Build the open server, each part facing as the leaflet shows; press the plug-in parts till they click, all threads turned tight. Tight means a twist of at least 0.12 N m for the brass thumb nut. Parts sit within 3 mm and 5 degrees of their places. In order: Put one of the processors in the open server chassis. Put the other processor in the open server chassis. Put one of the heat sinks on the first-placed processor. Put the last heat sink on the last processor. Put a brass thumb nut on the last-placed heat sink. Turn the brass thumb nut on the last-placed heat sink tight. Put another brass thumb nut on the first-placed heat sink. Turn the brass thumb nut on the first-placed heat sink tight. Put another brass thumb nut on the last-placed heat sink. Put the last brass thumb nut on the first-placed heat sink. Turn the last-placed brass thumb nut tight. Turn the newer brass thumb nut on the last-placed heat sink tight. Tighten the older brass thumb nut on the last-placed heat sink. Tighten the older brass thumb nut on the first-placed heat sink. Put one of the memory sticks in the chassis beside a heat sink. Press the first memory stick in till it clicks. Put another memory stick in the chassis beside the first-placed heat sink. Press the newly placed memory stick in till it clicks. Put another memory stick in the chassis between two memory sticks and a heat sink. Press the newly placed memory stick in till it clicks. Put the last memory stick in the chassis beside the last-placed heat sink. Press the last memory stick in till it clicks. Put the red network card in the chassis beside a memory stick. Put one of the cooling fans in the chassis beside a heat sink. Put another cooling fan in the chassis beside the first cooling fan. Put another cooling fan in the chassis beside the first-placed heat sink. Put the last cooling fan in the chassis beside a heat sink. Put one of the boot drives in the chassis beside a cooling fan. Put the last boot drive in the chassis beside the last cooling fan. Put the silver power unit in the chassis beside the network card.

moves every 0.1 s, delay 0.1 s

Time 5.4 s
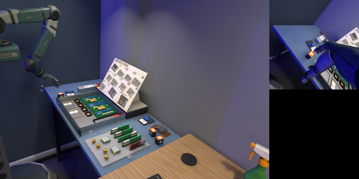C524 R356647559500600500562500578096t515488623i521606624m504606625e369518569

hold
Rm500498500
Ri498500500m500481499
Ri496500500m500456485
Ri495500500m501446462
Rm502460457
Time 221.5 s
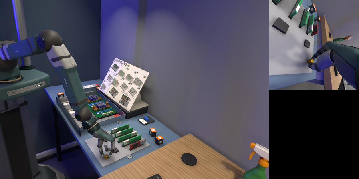C524 R481667422507592461599497510004t515532624i516559625m506544572e412539451

R500488502499499500500t501506499i501495499m500500497
R498476506m500500497
R495471518500497500500m500500497
R490476534500494500500m500500497
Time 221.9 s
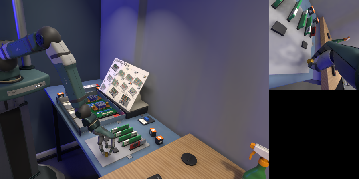C524 R481660424508591460599496511005t515532624i516560626m506544568e409532453

R487486546500492500500
R486495552500491500500t501508498i501492498m500501498
R486499554500490500500t501509497i501491497m500501498
R486500554500490500500t501510497i501490497m500501498
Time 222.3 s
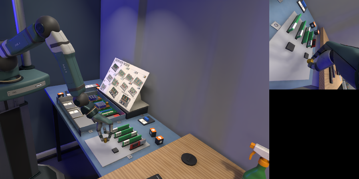C524 R476655443513591461597496523005t515532624i516560626m506545565e408525463

R486500555501490500500t501512496i502488496m500500498
R485501555501489501500t501510497i502490497
R485500555500488501500t501512497i502489496
R485500555500488500500t501513496i501487495
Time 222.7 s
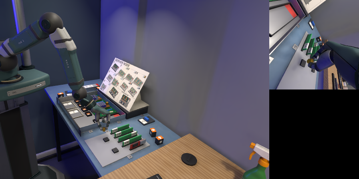C524 R471655466518591464592497538005t515532624i516560626m506545563e407522475

R485500555501488500500i502487495
R485500555501488500500
R486500555500487500500
R485500555500487500500
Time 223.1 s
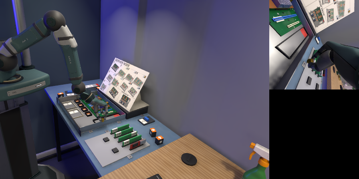C524 R465655489525591468584497554005t515532624i516559625m506545563e406521487

R485500556501487500500
R485500556501488500500
R484500555501487501500
R484500555500487501500
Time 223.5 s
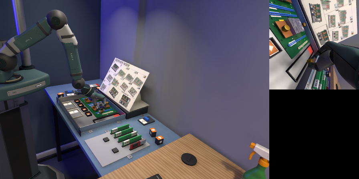C524 R460655513531591473572496569005t515532624i516559625m506545563e403521499

R485499555500487500500
R485500555501488500500
R484500555501488500500
R484500556501488500500
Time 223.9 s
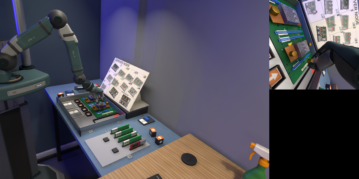C524 R455655536535591479558497581005t515532624i516559625m506545563e399522511

R484500556500488500500
R484500555500489500500t502514496i501488496
R484499555501489500500
R483499554501490500500
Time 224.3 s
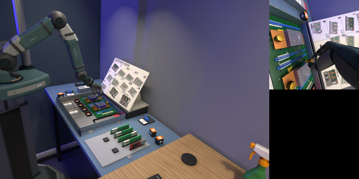C524 R449655559538591485543497590005t515532624i516559625m506545563e394524521

R485504548500491500500
R488511537500493500500
R493512523500496500500
R496506510
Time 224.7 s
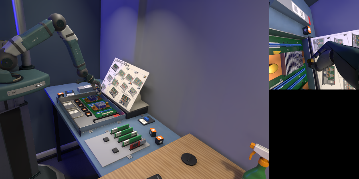C524 R445658578539591490532497595005t515533624i516560625m506545563e392529529

Rt502511497i502489497
R499499501501500500500t501507498i501493498
Rt501506498i501494498
R500500500m500500501
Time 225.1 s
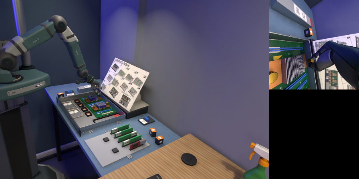C524 R445658579539591490532497595005t516532624i516560626m506545563e392530530

Rm500500502
hold
hold
hold
R499500500496497501500
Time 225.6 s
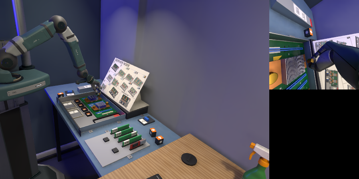C524 R445658579539591490532496595005t516532624i516560625m506545565e392530530

R499501500493495501500
hold
R500502500498499501500
R500504500
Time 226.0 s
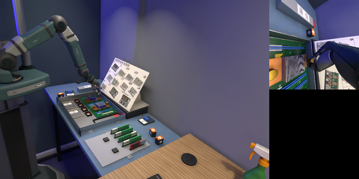C524 R444659579539591486527503596005t516532624i516560625m506545565e392530530

R500507500500500500500
R500508500
R500508500
hold
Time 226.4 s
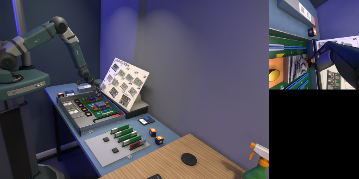C524 R444662579538591486527503596005t516532624i516560625m506545565e393532531

hold
Rt500509498i501494498
Rt500507498i501495499
R500500500t500508498i501494499
Ri500495499
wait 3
R500500499504505502500
